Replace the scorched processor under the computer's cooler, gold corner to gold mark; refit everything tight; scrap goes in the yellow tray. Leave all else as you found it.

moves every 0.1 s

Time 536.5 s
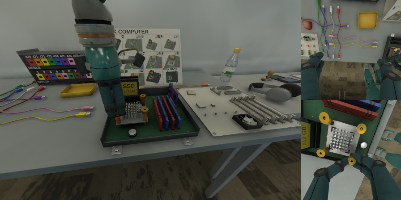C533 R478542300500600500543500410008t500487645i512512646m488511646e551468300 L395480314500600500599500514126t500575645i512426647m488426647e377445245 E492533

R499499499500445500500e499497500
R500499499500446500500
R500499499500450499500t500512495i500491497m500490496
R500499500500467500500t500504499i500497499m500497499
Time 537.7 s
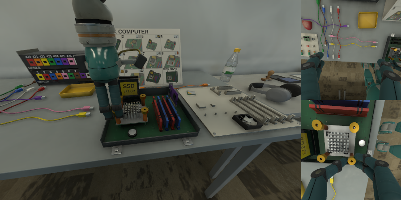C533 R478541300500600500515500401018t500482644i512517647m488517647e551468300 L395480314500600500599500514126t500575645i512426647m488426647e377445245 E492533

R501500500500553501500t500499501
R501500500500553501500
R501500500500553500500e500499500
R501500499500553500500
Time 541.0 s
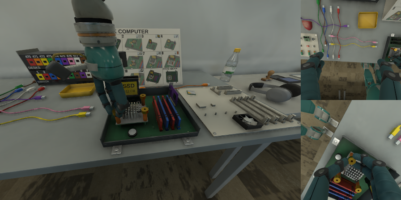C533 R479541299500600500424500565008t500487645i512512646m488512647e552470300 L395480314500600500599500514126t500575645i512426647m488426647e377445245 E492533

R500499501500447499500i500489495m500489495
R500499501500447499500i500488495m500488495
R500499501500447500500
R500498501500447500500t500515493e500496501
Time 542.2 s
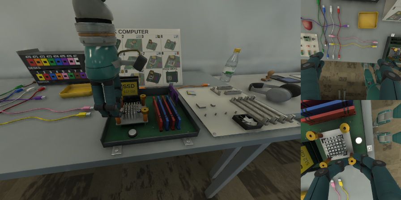C533 R478541300500600500508500400008t500487645i512512646m488511647e552468300 L395481314500600500599500514126t500575645i512426647m488426647e377445245 E492533

R500500499500447499500
R500500499500447499500
R499499499500447500500
R499500499500447500500e499497500
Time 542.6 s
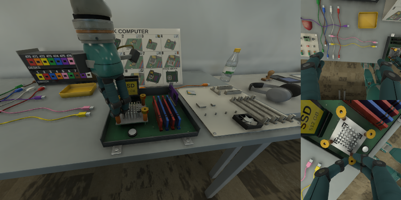C533 R478540300500600500576500435008t500487645i512512646m488511647e551467300 L395480314500600500599500514126t500575645i512426647m488426647e377445245 E492533

R500500499500451500500
R500500499500469500500
R500500500
hold
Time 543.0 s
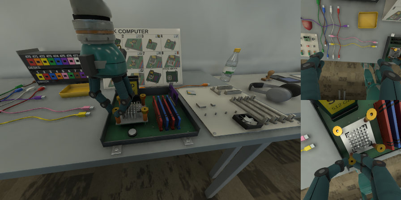C533 R478540300500600500597500477008t500487645i512512646m488511647e551466300 L395480314500600500599500514126t500575645i512426647m488426647e377445245 E492533

hold
R500492500
R502485500
R509484500500503500500
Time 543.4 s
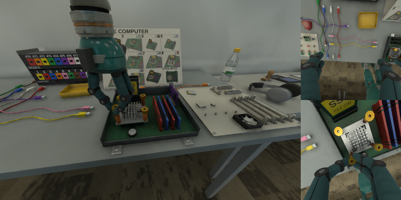C533 R478538300500600500597500477008t500487645i512512646m488511647e552464300 L395480314500600500599500514126t500575645i512426647m488426647e377445245 E492533

R519488499500508500500
R528493499500523500500
R533497499500537500500e532493500
R542499499500546500500e540493498
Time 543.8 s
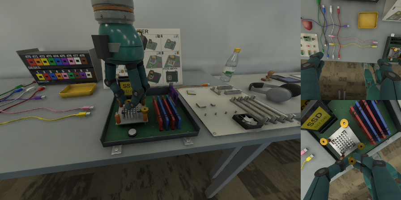C533 R487534299500600500589500454008t500487645i512512646m488511647e562462300 L395480314500600500599500514126t500575645i512426647m488426647e377445245 E492533

R549500499500548500500e548494495
R553501498499549500500e551496492
R554500498499550500500
R554500498500550500500
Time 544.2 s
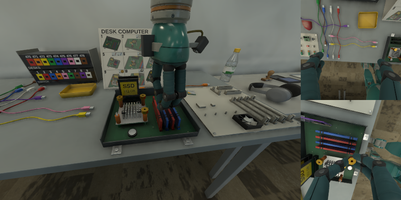C533 R511534298500600500529500404008t500487645i512512646m488511647e584460297 L395480314500600500599500514126t500575645i512426647m488426647e377445245 E492533

R554500498500550500500
R553500498500550500500
R551501499500549500500e545492473
R543503499500548500500e535492476
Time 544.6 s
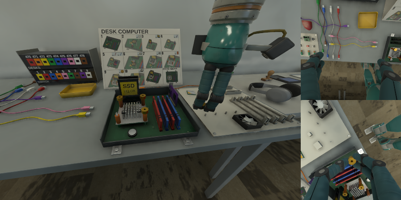C533 R531534297500600500465500407008t500487645i512512646m488511647e605457286 L395480314500600500599500514126t500575645i512426647m488426647e377445245 E492533

R535505499500546500500
R528514499499530500500
R523522500500513500500
R514532500
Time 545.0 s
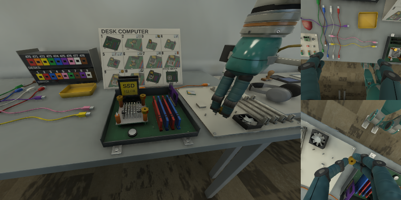C533 R545538297500600500422500438008t500487645i512512646m488511647e615458279 L395480314500600500599500514126t500575645i512426647m488426647e377445245 E492533

R506536500
R501530500
R500521500
R499513500
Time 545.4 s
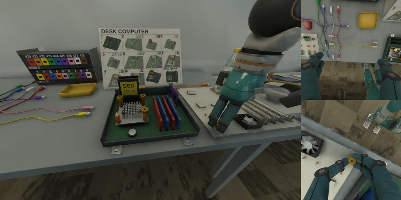C533 R548552297500600500421500439008t500487645i512512646m488511647e615465280 L395480314500600500599500514126t500575645i512426647m488426647e377445245 E492533

R500508500
R500504500
hold
hold
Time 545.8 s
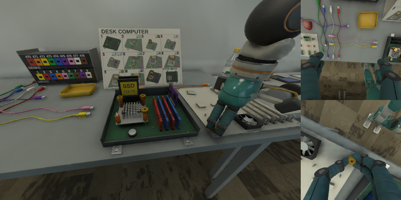C533 R548554297500600500421500439008t500487645i512512646m488511646e615466280 L395480314500600500599500514126t500575645i512426647m488426647e377445245 E492533

Rt500508497i500494498m500494498
Rt500501500i500500501m500500501
Rt500499500i500502500m500502500
Rt500498500i500503500m500503500
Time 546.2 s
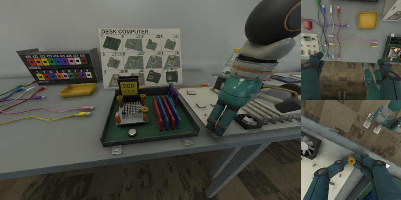C533 R548554297500600501421500439011t500485646i512513647m488512647e615466280 L395480314500600500599500514126t500575645i512426647m488426647e377445245 E492533

Rt500497500i500504500m500504500
Rt500494500i500507500m500507500
Rt500493500i500507500m500508500
R500499500t500493500i500507500m500508500
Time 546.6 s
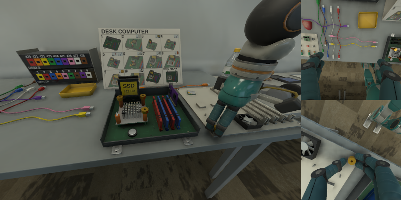C533 R548554297500600500421500439022t500480645i512519646m488519646e615466280 L395480314500600500599500514126t500575645i512426647m488426647e377445245 E492533

R500492500t500495500i500505501m500506500
R500484500t500499500i500502500m500502500
R500473500t500501500i500499500m500499500
R499465500500501500500t500502500i500498500m500498500
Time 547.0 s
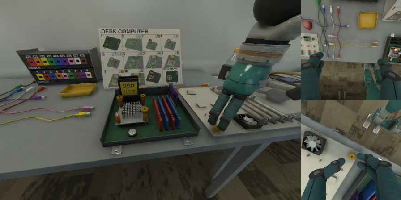C533 R548548297500600500421500439028t500477645i512522646m488522646e616463279 L395480314500600500599500514126t500575645i512426647m488426647e377445245 E492533

R491463503500502500500m500498500e497479501
R482467507499504500500e487483509
R469479514499512500500i500499500
R458491519500521500500
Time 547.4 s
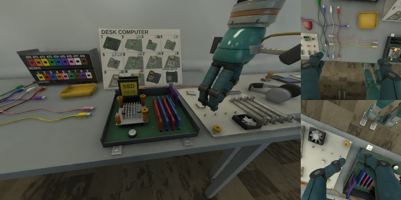C533 R538534301500600500413500450025t500479645i512520646m488520646e611457283 L395481314500600500599500514126t500575645i512426647m488426647e377445245 E492533

R453498520500523500500
R452499521500522500500
R451500521500521501500
R451500521501521501500e453504519
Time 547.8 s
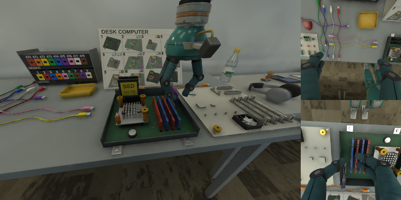C533 R520534309500600500403500477025t500479645i512520646m488520646e591461294 L395481314500600500599500514126t500575645i512426647m488426647e377445245 E492533

R452500521501522500500
R453500521500522500500
R458504518500518501500
R465508515501514501500
